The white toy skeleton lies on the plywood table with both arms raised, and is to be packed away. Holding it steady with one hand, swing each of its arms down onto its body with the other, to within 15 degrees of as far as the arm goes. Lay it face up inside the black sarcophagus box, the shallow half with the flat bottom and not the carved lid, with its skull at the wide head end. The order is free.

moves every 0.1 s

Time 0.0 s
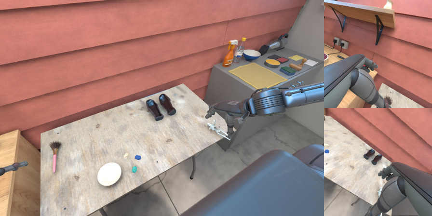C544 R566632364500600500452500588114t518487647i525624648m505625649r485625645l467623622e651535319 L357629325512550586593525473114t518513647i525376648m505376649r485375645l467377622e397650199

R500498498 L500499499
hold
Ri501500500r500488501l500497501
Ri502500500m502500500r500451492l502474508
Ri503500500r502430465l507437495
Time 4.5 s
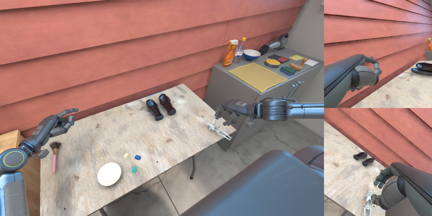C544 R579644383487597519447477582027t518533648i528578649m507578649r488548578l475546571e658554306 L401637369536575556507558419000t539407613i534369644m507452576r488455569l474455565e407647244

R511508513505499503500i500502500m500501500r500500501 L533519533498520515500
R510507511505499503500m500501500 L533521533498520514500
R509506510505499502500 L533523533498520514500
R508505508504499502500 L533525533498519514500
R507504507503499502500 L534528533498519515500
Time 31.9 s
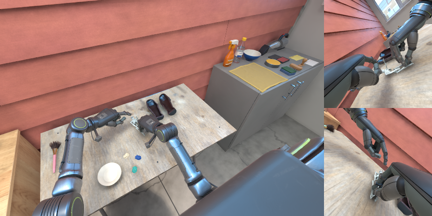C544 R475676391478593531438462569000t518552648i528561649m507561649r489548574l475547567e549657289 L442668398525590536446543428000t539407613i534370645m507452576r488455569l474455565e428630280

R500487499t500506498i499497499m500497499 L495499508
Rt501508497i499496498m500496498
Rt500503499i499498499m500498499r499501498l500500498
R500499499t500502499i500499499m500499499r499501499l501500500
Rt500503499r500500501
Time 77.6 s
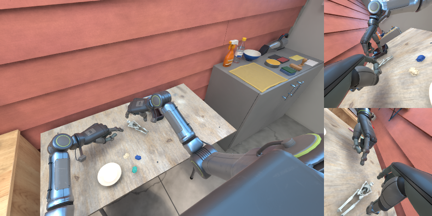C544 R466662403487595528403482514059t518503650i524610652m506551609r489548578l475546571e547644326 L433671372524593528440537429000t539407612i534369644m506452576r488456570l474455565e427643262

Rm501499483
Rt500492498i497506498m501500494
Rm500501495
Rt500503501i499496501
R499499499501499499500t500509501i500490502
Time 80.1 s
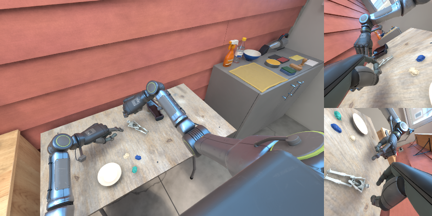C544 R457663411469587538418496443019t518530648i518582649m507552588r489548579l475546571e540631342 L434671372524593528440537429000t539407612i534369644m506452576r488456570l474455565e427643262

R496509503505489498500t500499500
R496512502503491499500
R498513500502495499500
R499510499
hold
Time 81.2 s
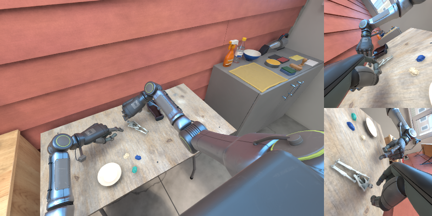C544 R454669411463586536431500428020t518529648i518583649m507552588r489548579l475546571e536628345 L433671372524593528440537429000t539407612i534369644m506452576r488456570l474455565e427643262

R493499493500482500500
R494499493500483500500
R495499494500486500500
R496499495500489500500
hold
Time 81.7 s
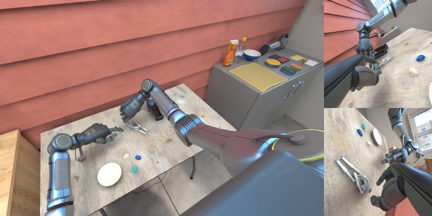C544 R452669409456586528447500415020t518529648i518583649m507552588r489548579l475546571e531622349 L434671372524593528440537429000t539407612i534369644m506452576r488456570l474455565e427643262

hold
hold
R500499498
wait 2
R501507498t500501500r500500499
R501515498t500505499i500496499m500500499r500500498l500500498
R501520498t500501500i500499500m500500501r499500500l500500499
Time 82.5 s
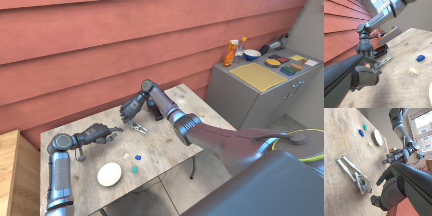C544 R452671408456586526449500414018t518530648i518582649m507552588r489548578l475546571e530622350 L434671372524593528440537429000t539407612i534369644m506452576r488456570l474455565e427643262

R500519499t500501500i500499500m501500500
R500512499500500500500t500504499i500496499m500500498r500501499l500500499
Rt500499500i499500500m499500500r500501500l500500501
Rm499500501
Rt500498501r500500501
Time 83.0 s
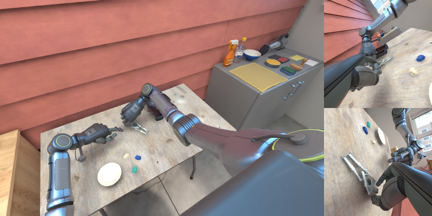C544 R452676408456586526449500414017t518531647i518581649m507552588r488548578l474546571e529622349 L434671372524593528440537429000t539407612i534369644m506452576r488456570l474455565e427643262

Rt500502501i500497501l501500500
Rt500504500i500496500
Rt500505500i500495500
Rt500505500i500494500
hold
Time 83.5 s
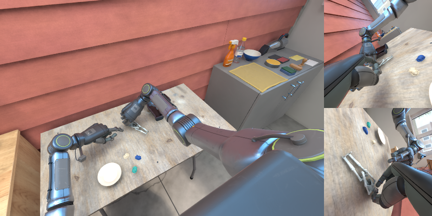C544 R452676408456586526449500414009t518537648i518575650m507552588r488548579l475546571e529622349 L434671372524593528440537429000t539407612i534369644m506452576r488456570l474455565e427643262

Rt500503500i501494500
Rt500504500i501494500
Rt500504500i501494500
Rt499504500i500494500
Rt500503499i500496498m500500499
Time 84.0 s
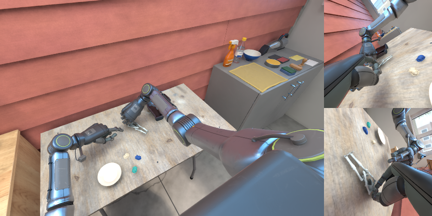C544 R452676408456586526449500414003t518540649i519569650m507552589r488548579l475546571e529622349 L434671372524593528440537429000t539407612i534369644m506452576r488456570l474455565e427643262

Rt501507498i501492497m500500497r500500497l500500498
Rt502511496i502489495m501500496l501500497
Rm501500496r500500496
Rt501512497i502489497m500500496r500500497l501501497
Rm500500496r500500497l501501497
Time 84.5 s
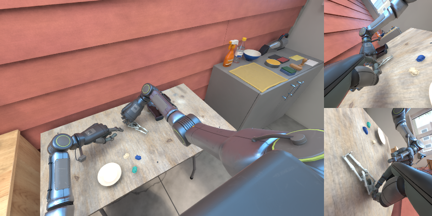C544 R452676408456586526449500414002t518540648i519568649m508552584r488548575l475547567e529622349 L434671372524593528440537429000t539407612i534369644m506452576r488456570l474455565e427643262

R500497498t501511497m500500496r500500497l500500497
R501491498m500500496r500500497l500500497
R501484498m500500496r500501497
R500478499r500501497l500501497
R500478499m500500497r500501497
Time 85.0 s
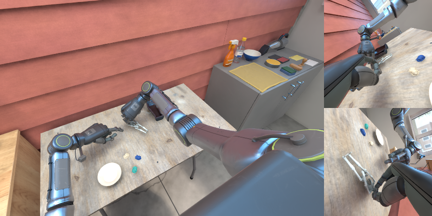C544 R452672408456586526449500414001t518541648i519569650m508552578r489549569l475548562e530622349 L434671372524593528440537429000t539407612i534369644m506452576r488456570l474455565e427643262

R500484499
R500491499m500501498r499501498l500501499
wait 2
Rm500500499r500502499l500501499
hold
R502493500
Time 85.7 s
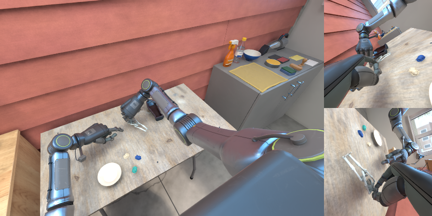C544 R452669408456586526449500414002t518541648i519569650m508553575r488550567l474549561e531622350 L434671372524593528440537429000t539407612i534369644m506452576r488456570l474455565e427643262

R504484504500502500500
R511477513500506500500
R520477525499511500500
R529483537499516500500
R535490545499519500500
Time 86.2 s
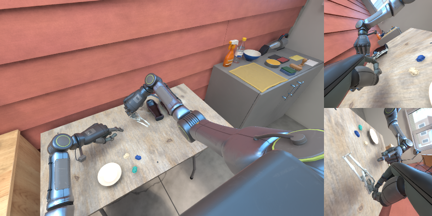C544 R457662416459586530441499420002t518541648i519569650m508553575r488551567l474550560e536620353 L434671372524593528440537429000t539407612i534369644m506452576r488456570l474455565e427643262

R537495548500521501500
R538497548500521500500
R538498548500521500500
R538498549500521500500
R536499547500520500500
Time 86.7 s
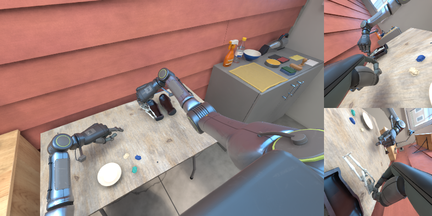C544 R472661434468587538421498438002t518541648i519569650m508553575r488551567l474550560e545614359 L433671372524593528440537429000t539407612i534369644m506452576r488456570l474455565e427643262

R532501542500519500500
R524506532501514500500
R515512519501509500500
R507513508
R502509501
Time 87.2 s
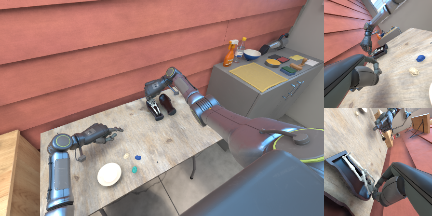C544 R484665450476587544410498457002t518541648i519569650m508553575r488551567l474550560e547609363 L433671372524593528440537429000t539407612i534369644m506452576r488456570l474455565e427643262

hold
hold
hold
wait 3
R499497498
R499497497500501500500
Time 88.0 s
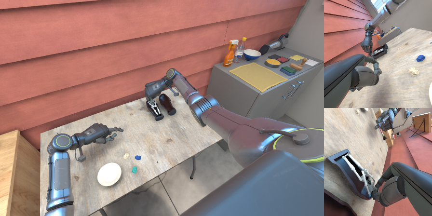C544 R484666450477586545410498457002t518541648i519569650m508553575r488551567l474550560e547609363 L433671372524593528440537429000t539407612i534369644m506452576r488456570l474455565e427643262

hold
hold
hold
R500503499501499502500
R500508500501499504500
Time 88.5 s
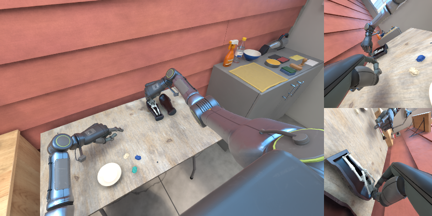C544 R484666450477586545410498457002t518541648i519569650m508553575r488551567l474550560e548609363 L433671372524593528440537429000t539407612i534369644m506452576r488456570l474455565e427643262

R500511500
R500511499
R500511498
R500510497
R500507497
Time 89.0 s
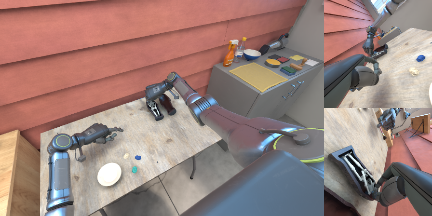C544 R483671450474585545410495457002t518541648i519569650m508553575r488551567l474550560e546608363 L433671372524593528440537429000t539407612i534369644m506452576r488456570l474455565e427643262

Rt501508498i501491497
Rt500503499i500497499
Rt500499500i500501500
hold
Rt500499500i500501500
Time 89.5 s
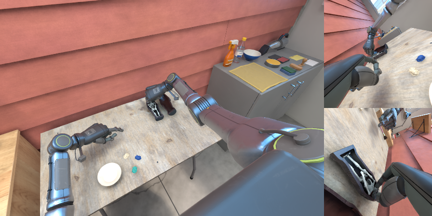C544 R483673450474585545410495457004t518540648i519570650m508553575r488551567l474550560e545608363 L433671372524593528440537429000t539407612i534369644m506452576r488456570l474455565e427643262

Rt500499500
Rt501498500i500501500
hold
hold
hold
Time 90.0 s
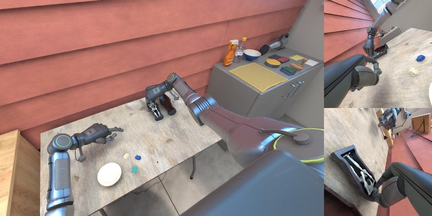C544 R483673450474585545410495457006t518538648i519571650m508553575r488551567l474550560e545608363 L433671372524593528440537429000t539407612i534369644m506452576r488456570l474455565e427643262

R500494498t500499500
R500489498
R500484498
R500479497t500501500i500502499m500499506r500497503l501498504
R501474496t500502500i500501499m500499505r500498508l500498504
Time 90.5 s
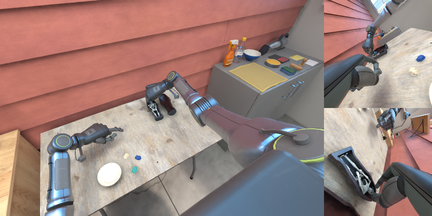C544 R484669450474585545410495457007t518537648i519571650m508553576r488550567l474549561e547609363 L433671372524593528440537429000t539407612i534369644m506452576r488456570l474455565e427643262

R501469495i499501500m500499509r500499505l501498507
R504466488i499500500m500500505r500499503
R508465479m499501505r500500502l501500502
R512465470m499500503r500500502l500500502
R514466466t500498500i500502500m500500503r500500502l500500502
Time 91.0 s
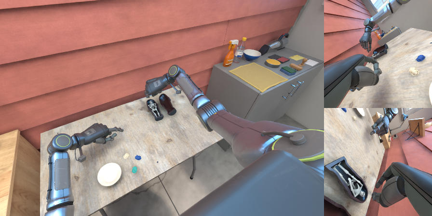C544 R486656445474585545410496457005t518539648i519572649m507552585r488549574l474547568e556614359 L433671372524593528440537429000t539407612i534369644m506452576r488456570l474455565e427643261

R512471469t499494500i499505500r500500502
R509478476t499491500i499509500m500500502r500500502l500500502
R505487485t500489500i500511500r500500502
Rt500489500i500511500r500500502
Ri500508500r500499502l501499501
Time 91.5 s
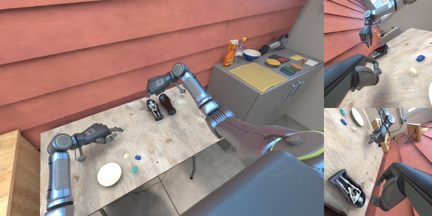C544 R489648436474585546410495457020t518529648i518583649m507552588r488549577l474547570e564619356 L433671372524593528440537429000t539407612i534369644m506452576r488456570l474455565e426643262

hold
hold
hold
hold
hold
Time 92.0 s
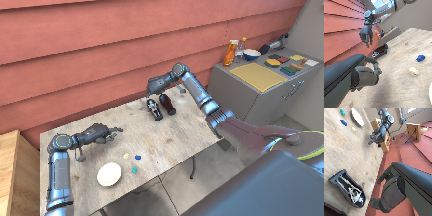C544 R489648436474585545410495457029t517523648i518589649m507552588r488548579l475546571e564619356 L433671372524593528440537429000t539407612i534369644m506452576r488456570l474455565e426643262

R500498499
hold
hold
hold
hold
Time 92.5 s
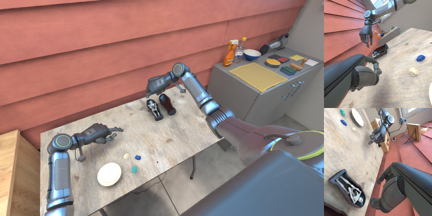C544 R489648436474585545410495457029t517523648i518589649m507552588r488548579l475546571e564619356 L433671372524593528440537429000t539407612i534369644m506452576r488456570l474455565e426643262

done
